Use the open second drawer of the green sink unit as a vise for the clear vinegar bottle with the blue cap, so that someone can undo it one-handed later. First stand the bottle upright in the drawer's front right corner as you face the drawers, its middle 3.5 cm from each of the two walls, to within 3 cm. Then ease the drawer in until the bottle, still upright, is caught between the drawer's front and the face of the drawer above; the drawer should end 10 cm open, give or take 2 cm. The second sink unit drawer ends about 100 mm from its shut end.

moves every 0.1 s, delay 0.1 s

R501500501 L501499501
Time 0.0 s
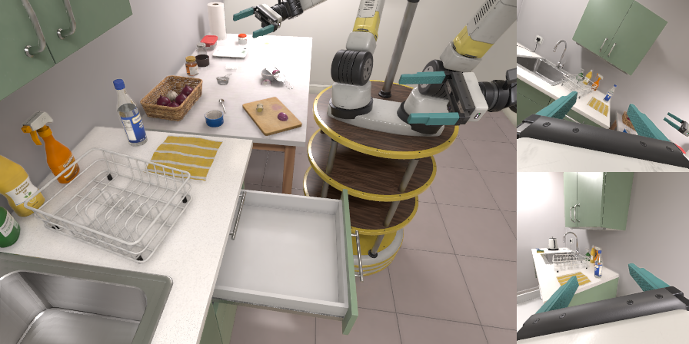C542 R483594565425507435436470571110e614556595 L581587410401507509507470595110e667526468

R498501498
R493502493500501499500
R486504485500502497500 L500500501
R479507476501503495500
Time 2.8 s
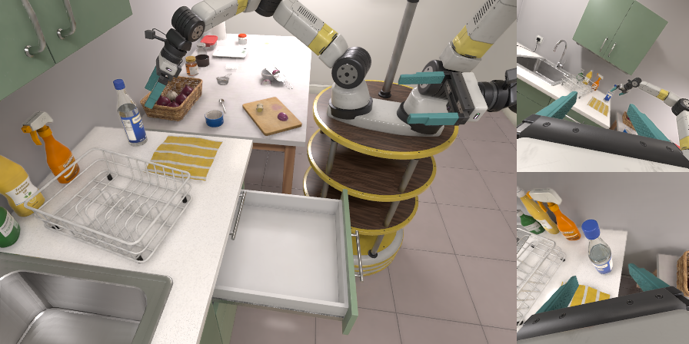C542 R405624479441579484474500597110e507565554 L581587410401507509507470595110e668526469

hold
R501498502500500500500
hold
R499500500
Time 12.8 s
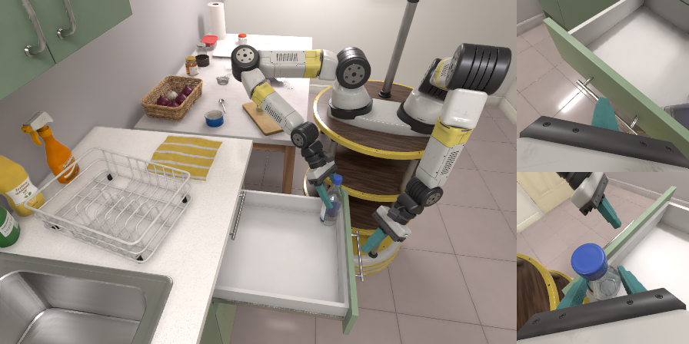C542 R567706436545579458431500427065e486615526 L584718393450585481464500593000e621573419

R501501501e500497494
Re500498496
hold
hold
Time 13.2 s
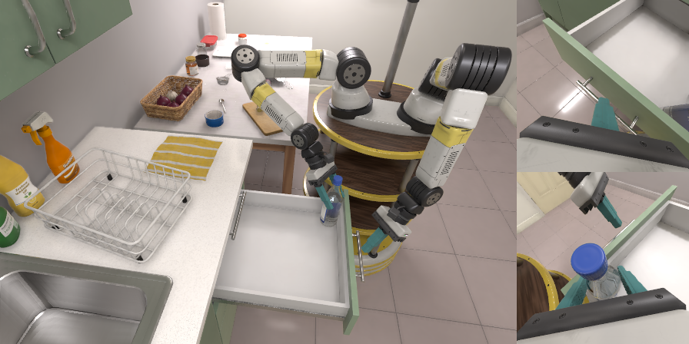C542 R567707436545579458432500427065e486615525 L584718393450585481464500593000e621573419

R501498501
hold
hold
hold
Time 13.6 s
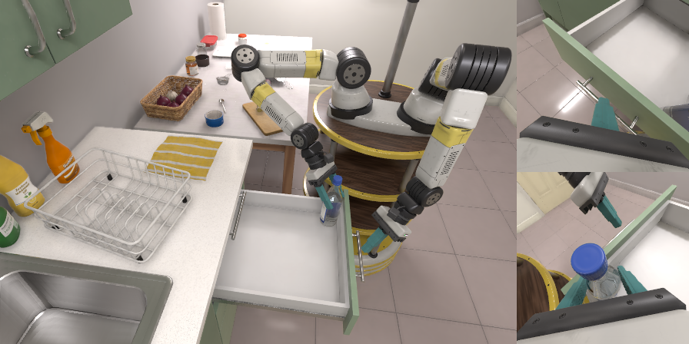C542 R567707436545579458431500427065e486614525 L584718393450585481464500593000e621573419

R501498501
hold
hold
hold
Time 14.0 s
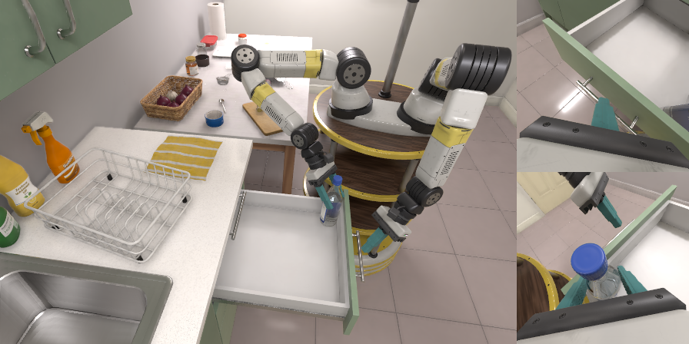C542 R567707436545579458431500427065e486614525 L584718393450585481464500593000e621573419

R501498501500500500528
R501499500
hold
hold
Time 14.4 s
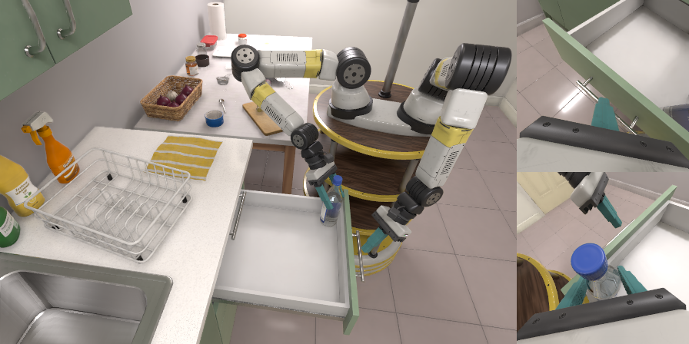C542 R567707436545579458432500427065e486615525 L584718393450585481464500593000e621573419

hold
R501500501
hold
R500497501
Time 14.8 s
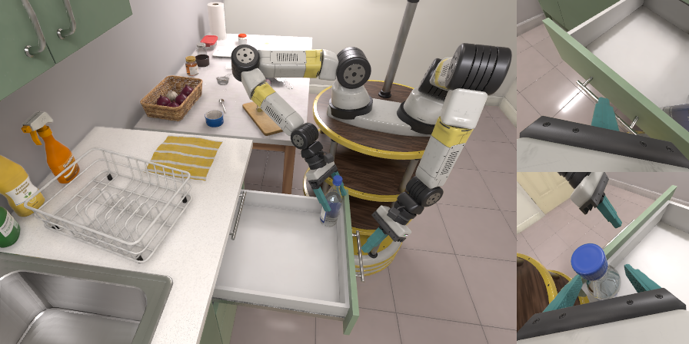C542 R567707436545579458432500427093e486614525 L584718393450585481464500593000e621573419

R499492502
R498482503
R496471504
R495462505
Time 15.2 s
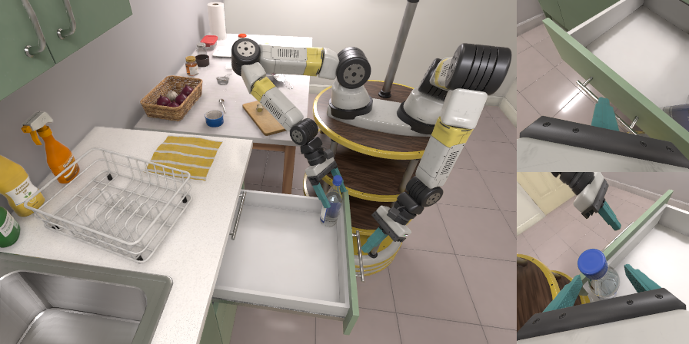C542 R566701437545579458431500427093e486609526 L584718393450585481464500593000e621573419

R495457506e512449512
R495459506
R497467505
R498475505
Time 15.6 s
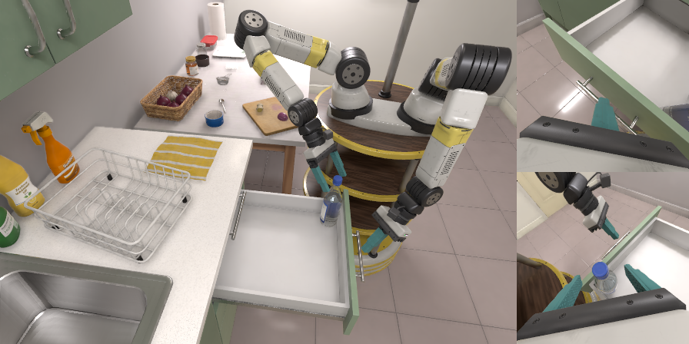C542 R563684439544579458431500427093e491588531 L584718393450585481464500593000e621573419

R497480507
R494483510
R492486513
R490488516
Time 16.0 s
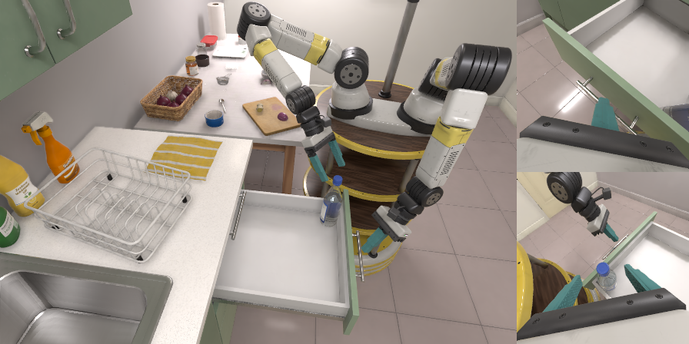C542 R561675443545579458431500427093e493584541 L584718393450585481464500593000e621573419

R487490519
R485492522
R483494524
R486496521
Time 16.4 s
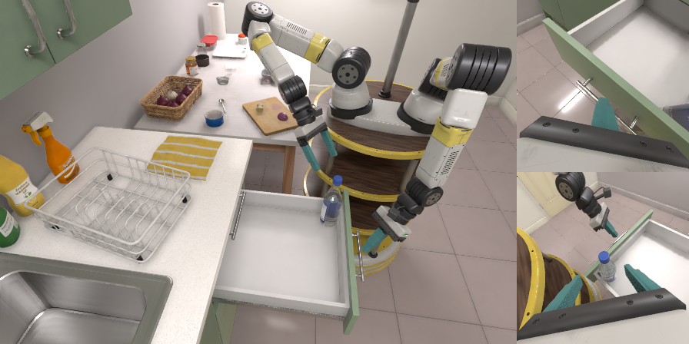C542 R554671452545579458431500427093e496587557 L584718393450585481464500593000e622573419

R490497515
R495498509
hold
R501499501
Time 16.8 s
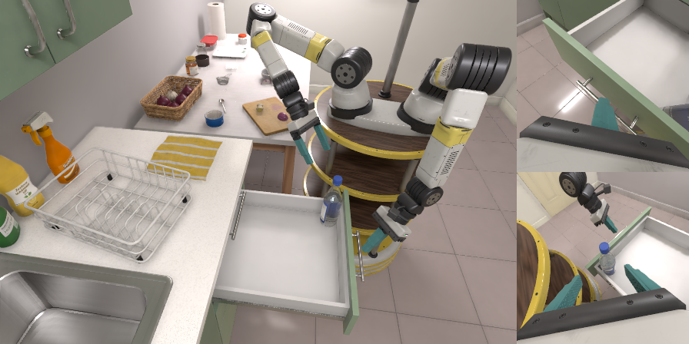C542 R550670458545579458431500427093e500591568 L584718393450585481464500593000e622573419

hold
hold
L499499501
L494499502
L489499502
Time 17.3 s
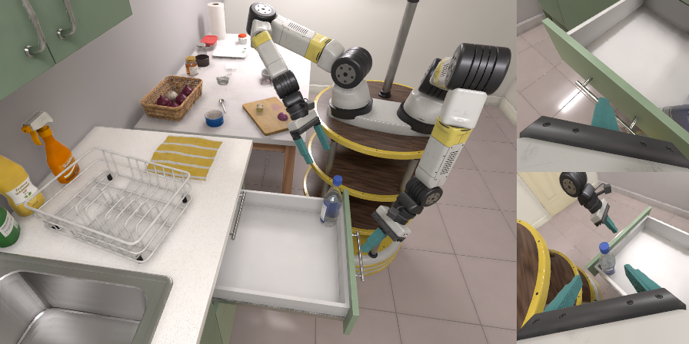C542 R550670458545579458431500427093e500591568 L583718393450585481464500593000e621573419

L486499503
L484499503
L483500503
L479500504
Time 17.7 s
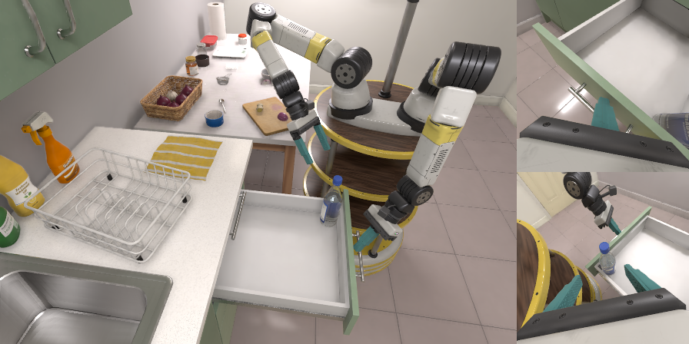C542 R550670458545579458431500427093e500590568 L576717394451585481464500593000e617573421

L471500505
L468500506
L467499506
L467499506
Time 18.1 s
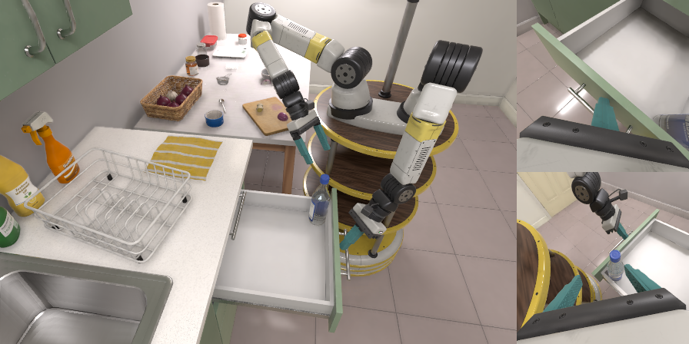C542 R550670458545579458431500427093e500590568 L564718396451585480464500593000e610574424

L466499506
L467499506
L467499506
L468499506
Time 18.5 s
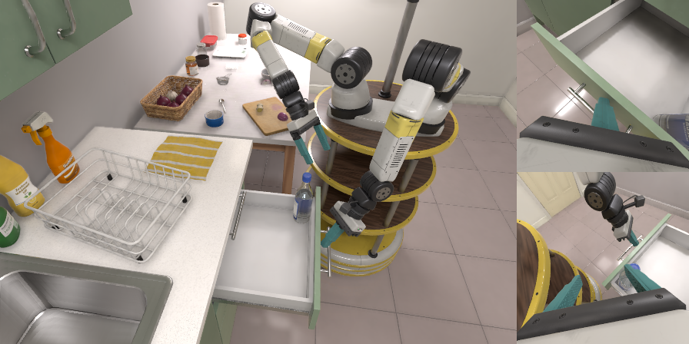C542 R550670458545579458431500427093e500590568 L549718398451585480464500593000e601575429

L467499506
L467499506
L467498506
L468498506e486508509
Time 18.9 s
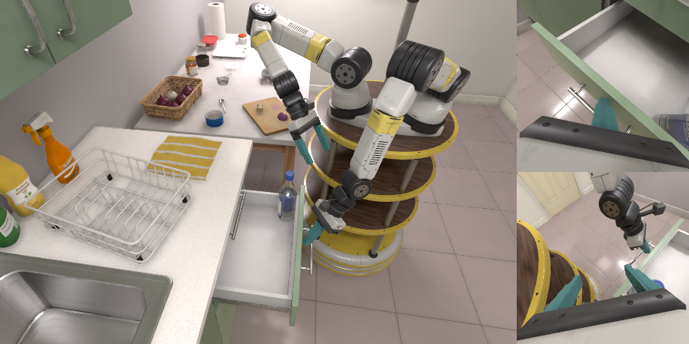C542 R550670458545579458431500427093e500590568 L534718401451585480464501593000e594578434

L468498506e486509508
L467499506e487510508
L467499506e486511509
L469499505e488511507
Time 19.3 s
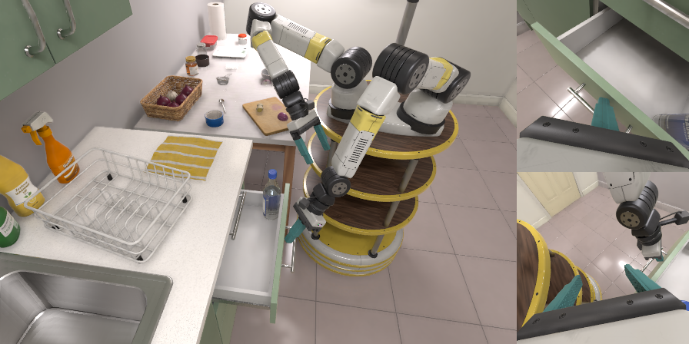C542 R550670458545579458431500427093e500590568 L519718403451585481464500593000e588581439

L472499504
L475499504
L478498504
L482498504
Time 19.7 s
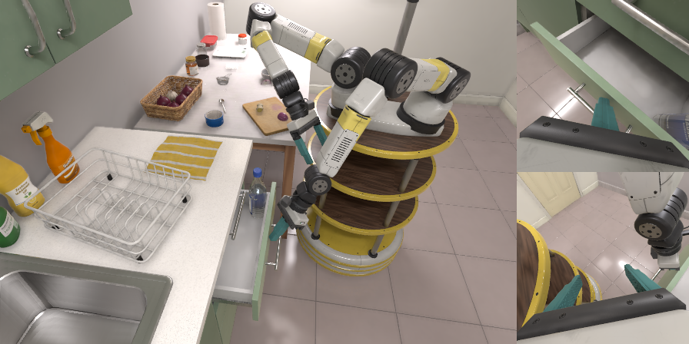C542 R550670458545579458431500427093e500590568 L508718405451585481464500593000e583586442

L486499503
L489499502
L493499501
L497499501
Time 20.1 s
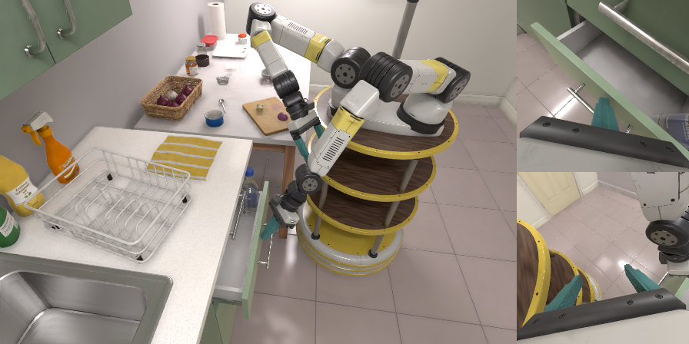C542 R550670458545579458431500427093e500590568 L500718406451585481464500593000e581589442

L499499501
hold
hold
hold
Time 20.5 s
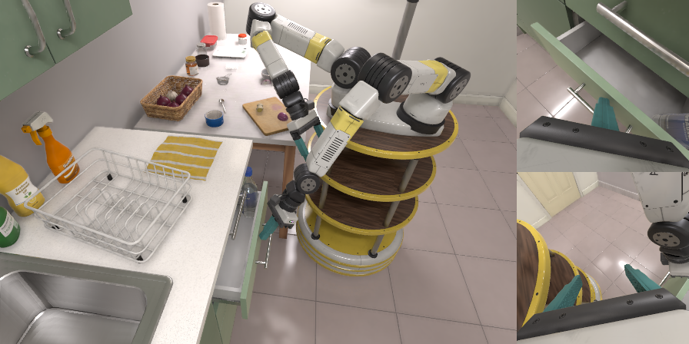C542 R550670458545579458431500427093e500590568 L500718406451585481464500593000e581589442

L500499501
L498499501
L497499501
L497499501
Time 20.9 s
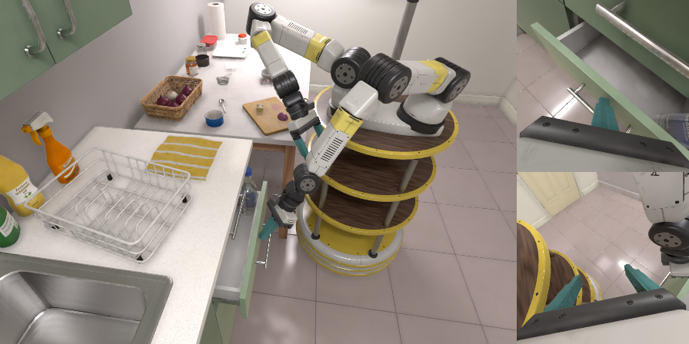C542 R550670458545579458431500427093e500590568 L499718406451585481464500593000e581590442

L498499501
L498499501
L498499501
hold
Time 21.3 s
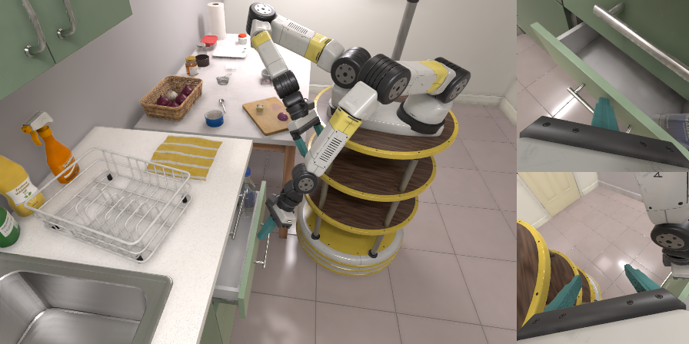C542 R550670458545579458431500427093e500590568 L498718406451585481464500593000e581590442

hold
L504497500
L509495500
L515494498
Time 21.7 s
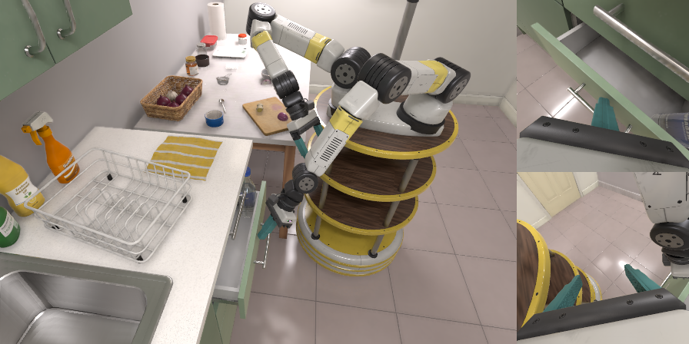C542 R550670458545579458431500427093e500590568 L499717406451585481464500593000e581590442

L518492498500500500510
L520489498
L518487498500500500528
L517486498
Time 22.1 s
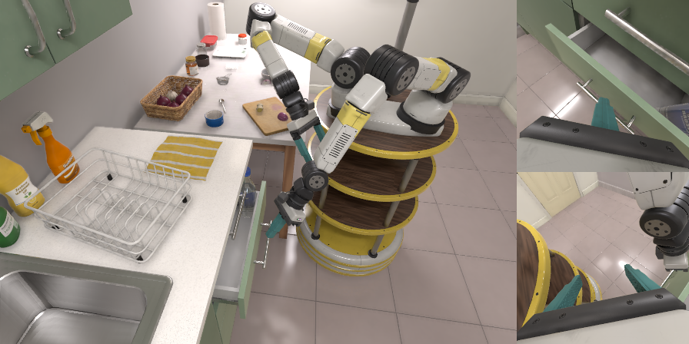C542 R550670458545579458432500427093e500590568 L506713405450585480464500593000e584584442

L517485498500500500539
L516482499
L515481499500500500520
L514480499
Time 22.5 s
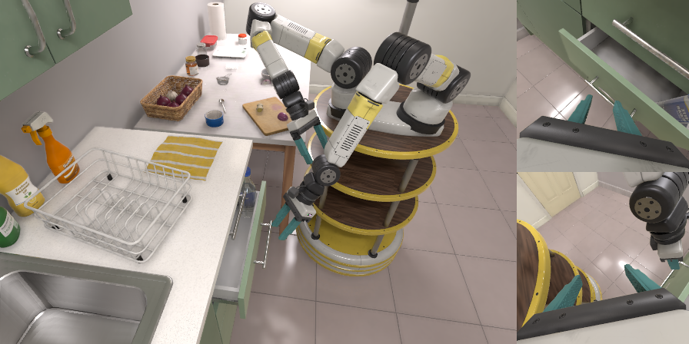C542 R550670458545579458432500427093e500590568 L513706404450585480464500593057e588576442

L513480499501500500510
L510483499
L508488499
L505494501
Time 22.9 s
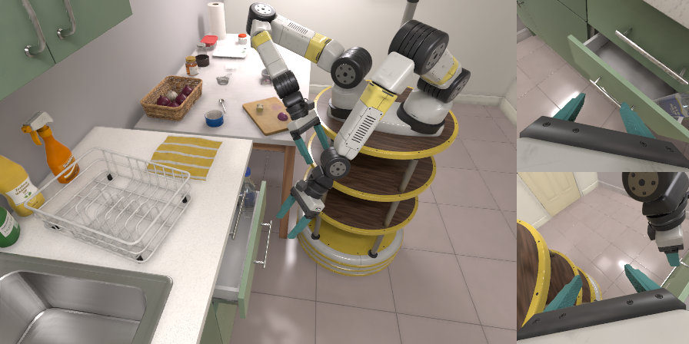C542 R550670458545579458432500427093e500590568 L518699403450585481464500593077e595569440

L502497501
hold
hold
hold
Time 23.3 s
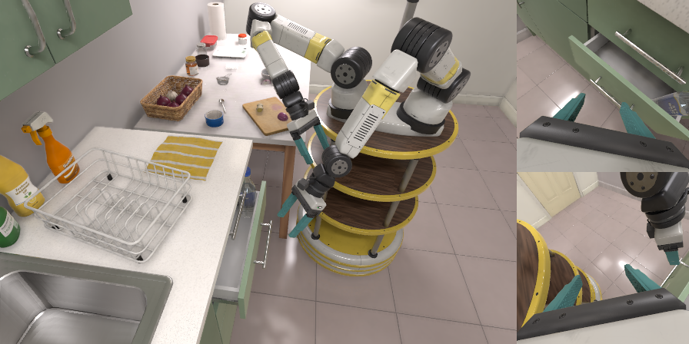C542 R550670458545579458431500427093e500590568 L518698404450585481464500593077e596567440

hold
hold
hold
hold
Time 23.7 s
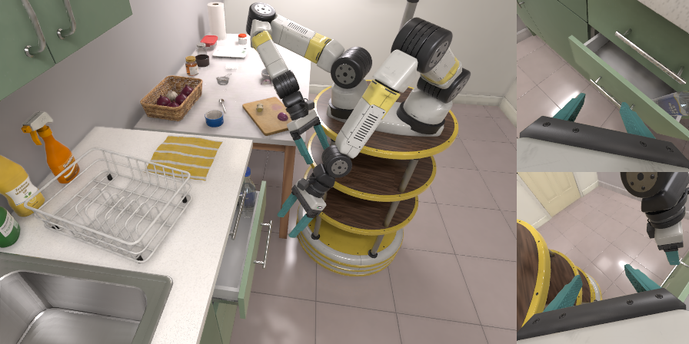C542 R550670458545579458431500427093e500590568 L518698403450585481464500593077e596567440

hold
hold
hold
hold
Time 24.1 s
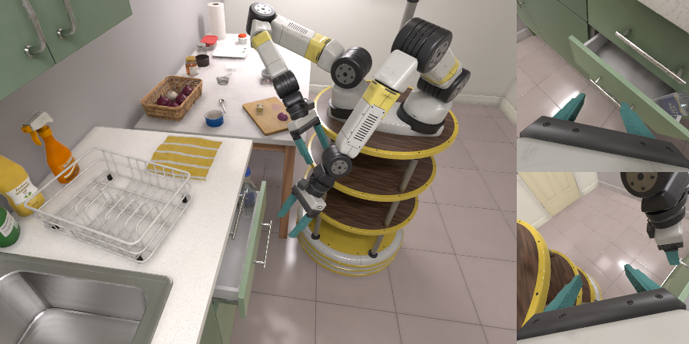C542 R550670458545579458431500427093e500590568 L518698403450585481464500593077e596567440

done
